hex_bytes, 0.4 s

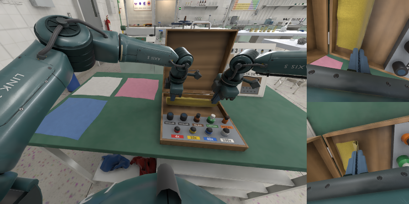R 296 316 385, 2 97 22, -8 22 -97, 2. L 97 316 407, 1 97 23, -10 23 -97, 2. Base. Head 6 40. Camera 1182, 0 64 77, 100 0 0

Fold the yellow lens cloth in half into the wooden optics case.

7FD87083E7C97FD802F6380787683C7D57FE805F43800800800800800
